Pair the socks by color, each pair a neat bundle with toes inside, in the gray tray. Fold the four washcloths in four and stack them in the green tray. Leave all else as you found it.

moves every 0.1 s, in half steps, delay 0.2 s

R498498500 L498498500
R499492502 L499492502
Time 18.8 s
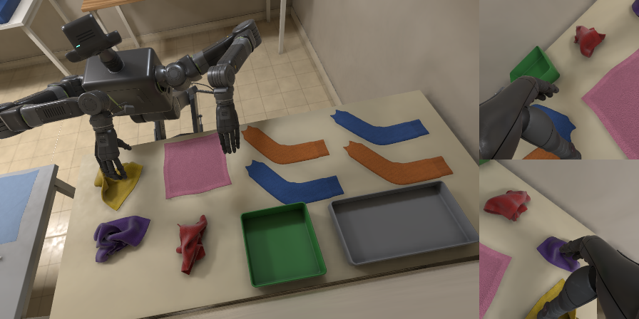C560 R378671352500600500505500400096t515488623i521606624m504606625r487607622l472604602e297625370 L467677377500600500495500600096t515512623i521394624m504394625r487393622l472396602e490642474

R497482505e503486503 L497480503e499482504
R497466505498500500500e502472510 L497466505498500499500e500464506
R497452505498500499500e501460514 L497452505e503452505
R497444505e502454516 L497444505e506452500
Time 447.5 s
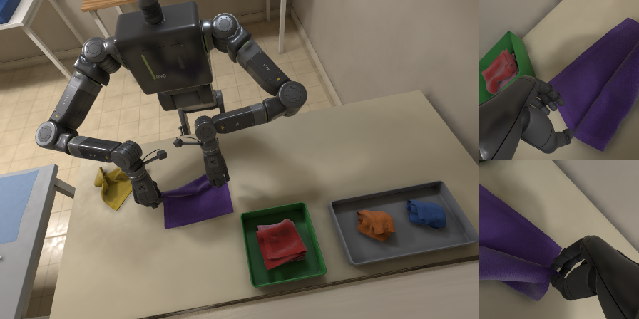C560 R400700330495598518524518405001t516542623i524558626m504558626r488551622l472552609e321651370 L453702351497599516482483597041t515481624i522425626m504426626r488427622l472424609e525651394

L485512524498490499500t501503501i500497500m500497500r500496500l500496500
L490516519498490499500t500503500
L493522514498490500500e489512499
L493528512500492500500
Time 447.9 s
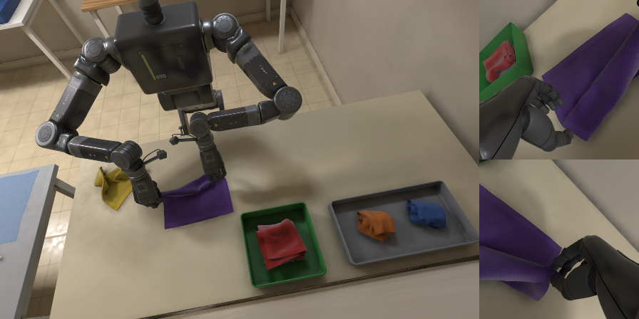C560 R400700330495598518524518405001t516542623i524558626m504558626r488551622l472552609e321651370 L449705357496599515474484595043t515482625i521425626m504424626r487424622l472422609e521655393

L494532510498492500500
L496532509498490499500
L496530509498492499500
L496522507500494500500
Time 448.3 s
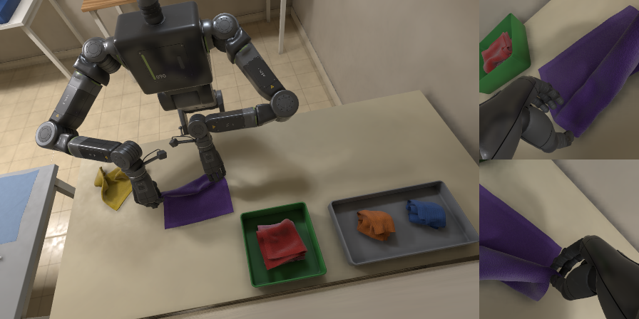C560 R400700330495598518524518405001t516542623i524558626m504558626r488551622l472552609e321651370 L447710359495599514468485594047t515484624i521422626m504423626r487422622l472420609e519658393

L497512505500496500500
hold
L500500502
hold
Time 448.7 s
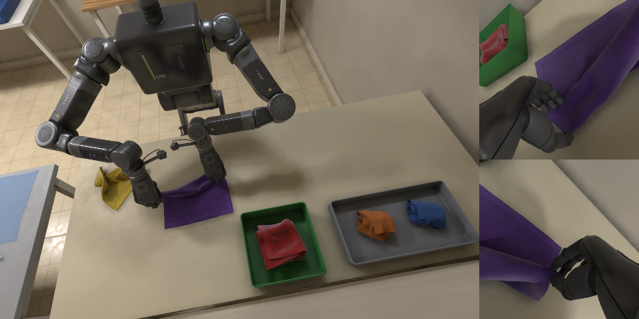C560 R400700330495598518524518405001t516542623i524558626m504558626r488551622l472552609e321651370 L446716360495599513464486592047t515484624i521422626m504423626r487422622l472420609e517661394

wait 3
L500500502
hold
L501502504
L501502504
L500502502
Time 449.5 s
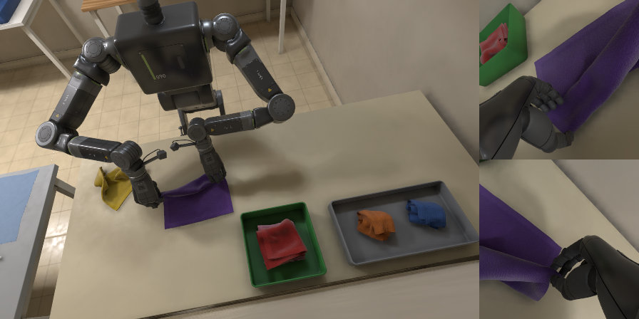C560 R400700330495598518524518405001t516542623i524558626m504558626r488551622l472552609e321651370 L446716360495599513464486592047t515484624i521422626m504423626r487422622l472420609e517661394

L501500498
L505500495
L508500490i500500499m501499500
L509502485
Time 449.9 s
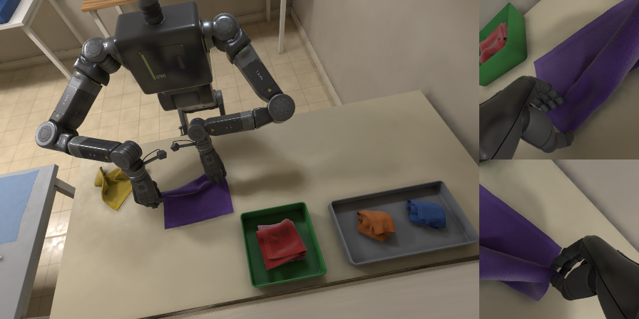C560 R400700330495598518524518405001t516542623i524558626m504558626r488551622l472552609e321651370 L447717360495599513464486592047t515484624i521423626m504423625r487422622l472420609e517662394

L511502479
L512500474i500499500
L514500472i500498500
L514502472m499499500
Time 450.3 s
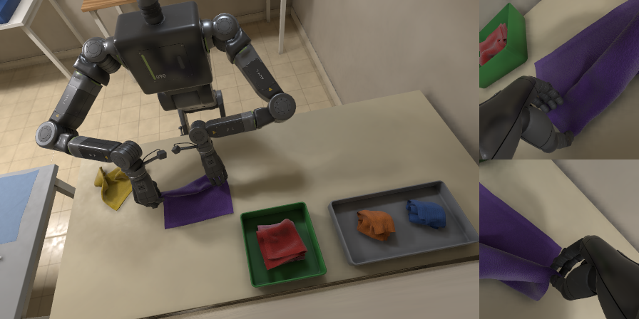C560 R400700330495598518524518405001t516542623i524558626m504558626r488551622l472552609e321651370 L448717356495599513464486592046t515484624i521423625m505423625r487422622l472420609e518661394

L514504472
L516504473m499498500
L514502474
L515502476i500497501
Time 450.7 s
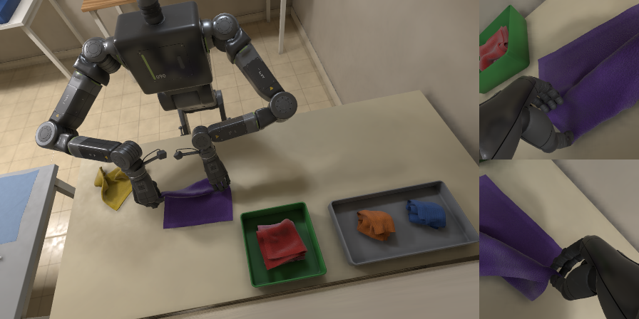C560 R400700330495598518524518405001t516542623i524558626m504558626r488551622l472552609e321651370 L451717350495599513464486592046t515484624i521423625m504423625r487422622l472420609e519660394

L511504479m500498501
L510504483
L507502488i500496501m500498501
L506502492m500497501
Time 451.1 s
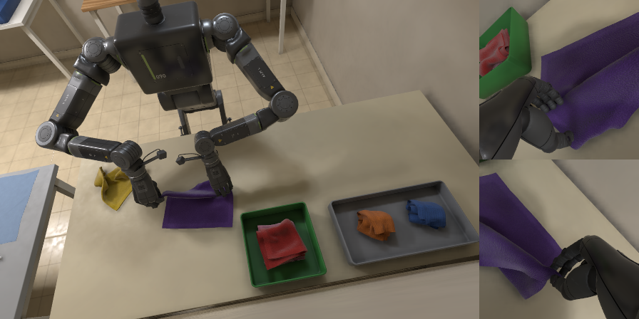C560 R400700330495598518524518405001t516542623i524558626m504558626r488551622l472552609e321651370 L453718345495599513464486592046t515484624i521424625m504423625r487422622l472420609e519659394

Rt503528486
Li500496500
hold
Li500496500
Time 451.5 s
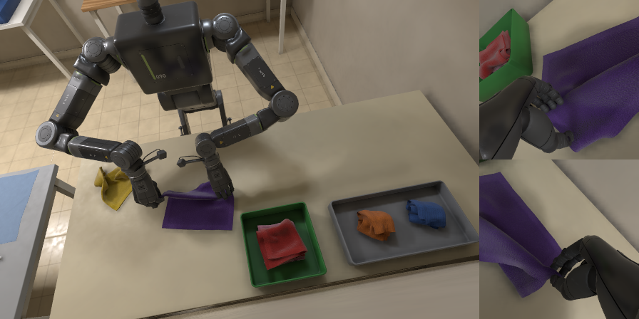C560 R400700330495598518524518405001t516542623i524558626m504558626r488551622l472552609e321651370 L454717343495599512464487592047t515484624i521423626m504422625r487422622l472420609e519658394

Li500496500
L501496506500500500500
L500488508496502499500
L499476513493504498500m501499501
L498466515491506496500
L496460516489506497500i500502500m500502500
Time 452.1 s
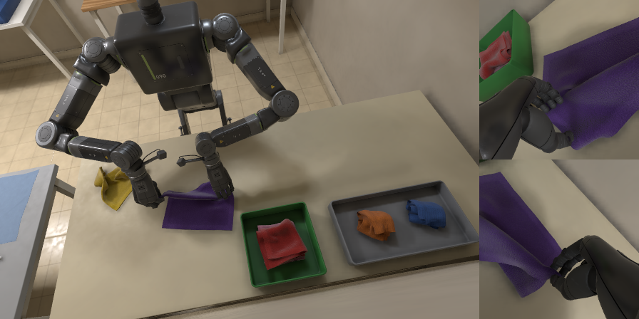C560 R400700330495598518524518405001t516542623i524558626m504558626r488551622l472552609e321651370 L454717343495599512464487592049t515484624i521421625m504421625r487422622l472420609e520658394

L498462515489506497500i500503500
L497466513491506496500
L499472511491504496500m500501499
L498482507
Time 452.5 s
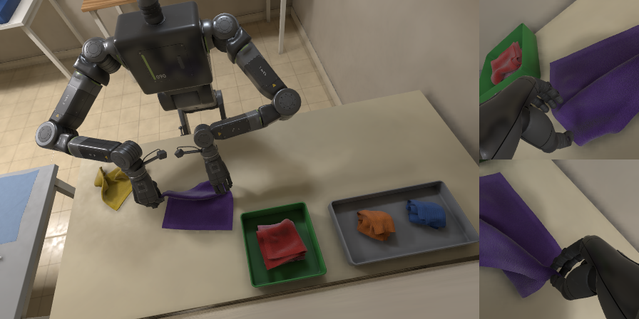C560 R400700330495598518524518405001t516542623i524558626m504558626r488551622l472552609e321651370 L454710346498600504468495595048t515484624i521421625m504422626r487422622l472420609e521656394

L501492504
hold
hold
hold
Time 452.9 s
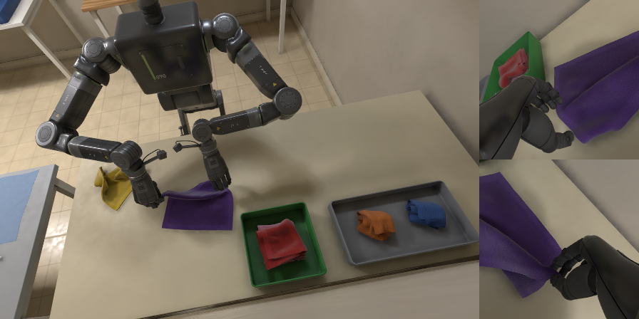C560 R400700330495598518524518405001t516542623i524558626m504558626r488551622l472552609e321651370 L454706347500600500469500595047t515484624i521422625m504423625r487422622l472420609e522656394

hold
L499498504
hold
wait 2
L493500506498498499500m500499500r500499500l500499500
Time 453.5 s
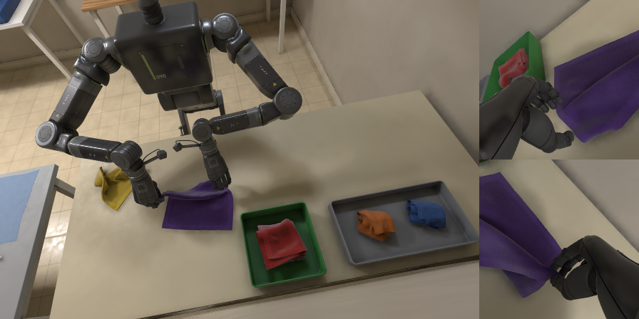C560 R400700330495598518524518405001t516542623i524558626m504558626r488551622l472552609e321651370 L454706347500600500469500595047t515484624i521422625m504423625r487422622l472420609e522656394

L488504509496496499500e487504491
L483508513496492499500
L481508513493490498500
L479510515493488498500
L483510513493490498500
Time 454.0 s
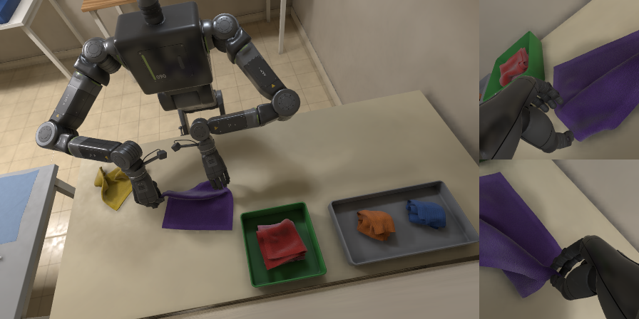C560 R400700330495598518524518405001t516542623i524558626m504558626r488551622l472552609e321651370 L452707348501600498467502594048t515484624i521422625m504422625r487421622l472419609e520657393

L489514507495492497500
L493518504
L497524503498498500500
L499526502
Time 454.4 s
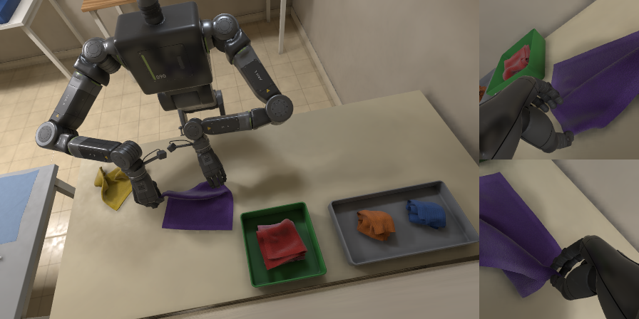C560 R400700330495598518524518405001t516542623i524558626m504558626r488551622l472552609e321651370 L448710350503600494460506592048t515484624i521422625m504422625r487421622l472419609e515661391

L500526502
L500520502
L500512502
hold
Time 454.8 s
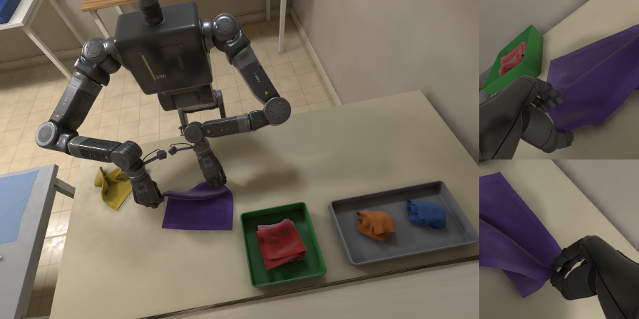C560 R400700330495598518524518405001t516542623i524558626m504558626r488551622l472552609e321651370 L448715350503600494459507591048t515484624i521422625m504422625r487421622l472419609e514663392

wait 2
L500498502
L500502502
L500504502
L500506502
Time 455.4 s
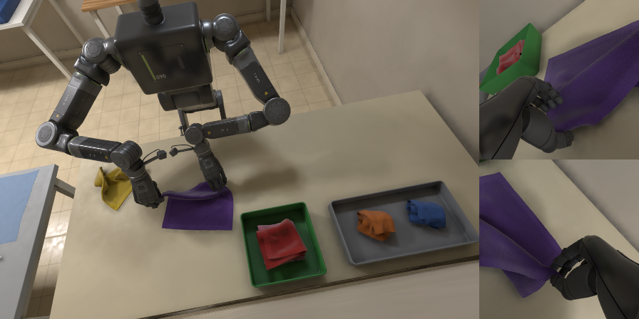C560 R400700330495598518524518405001t516542623i524558626m504558626r488551622l472552609e321651370 L448717350503600494459507591048t515484624i521422625m504422625r487421622l472419609e513664393

L500504502
L500504502
L500504500
L500506500
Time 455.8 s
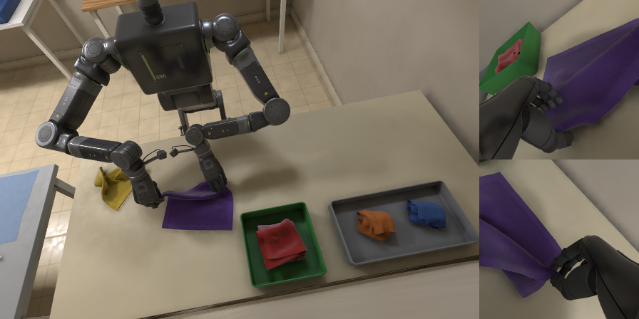C560 R400700330495598518524518405001t516542623i524558626m504558626r488551622l472552609e321651370 L448718350503600494459507591048t515484624i521422625m504422625r487421622l472419609e513665393

L502506500t500499500i500501500r500504500l500504500
L502504500t501492499i500504500m500502500r500506500l500506500
L504504499t501483497i500508499m500504499
L503504497t502473494i500514498m500507499r500503500l500503500
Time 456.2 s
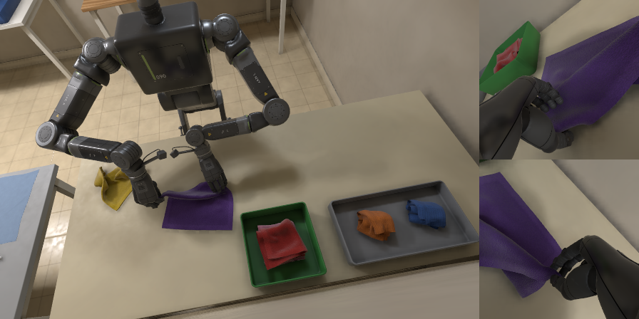C560 R400700330495598518524518405001t516542623i524558626m504558626r488551622l472552609e321651370 L448719350503600493459507591048t515484624i521422625m504422625r487422622l472420609e513665393

L503502497t503471491i500517496m500510498r500504500l500504500
L503500497t502479492i499514496m500510498r500505500l500505500
L503502497t501487495i499511497m500509498r500507500l500507500
L503502497t500493498i500508498m500505500r500506500l500506500
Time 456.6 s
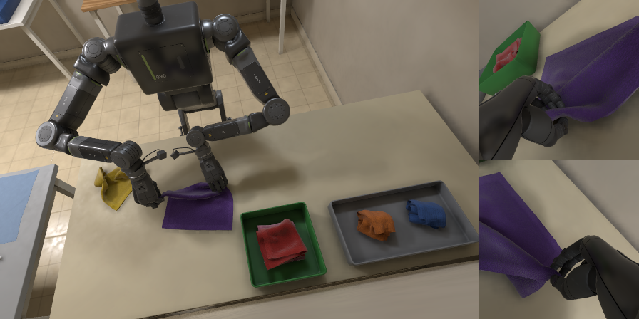C560 R400700330495598518524518405001t516542623i524558626m504558626r488551622l472552609e321651370 L448720349503600493459507591011t517458619i521436623m504429624r487428622l472426609e513665393

L503502497t501490497i500511498m500505500r500505500l500505500
L503502497m500505500r500504500l500504500
L503504497t501487495i500513496m500505499r500504500l500504500
L503504495i500513496m500505499r500504500l500504500
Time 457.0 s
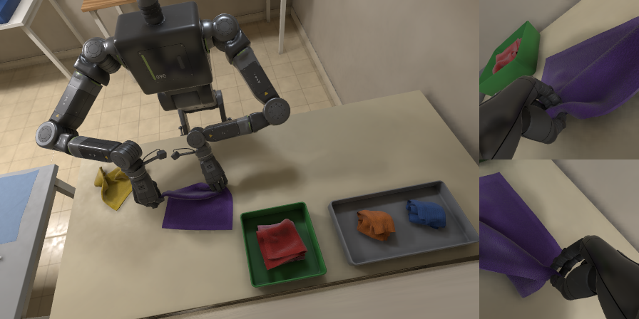C560 R400700330495598518524518405001t516542623i524558626m504558626r488551622l472552609e321651370 L449720348503600493459507591003t517455619i521438624m504437623r487436622l472434609e514665394

L503504495t501485493i499514495m500506498
L503504497i499515495r500502500
L503504497t501484493l500501500
L505504497m501506499r500501500l500501500
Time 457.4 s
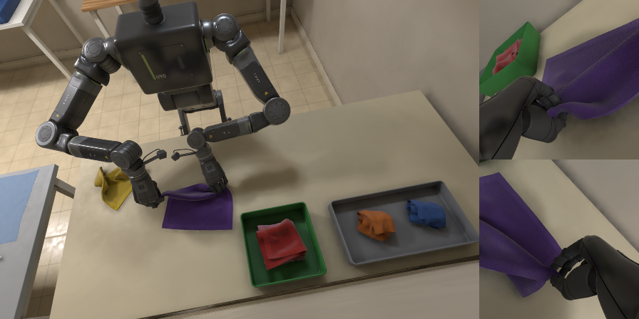C560 R400700330495598517524518405001t516542623i524558626m504558626r488551622l472552609e321651370 L449720347503600493459507591001t517455619i521439624m504439623r487441622l472439609e514665393

L505504497t501483492i500516494r500501500l500502500
L505504497m500507498
Li499517494r500501500
hold
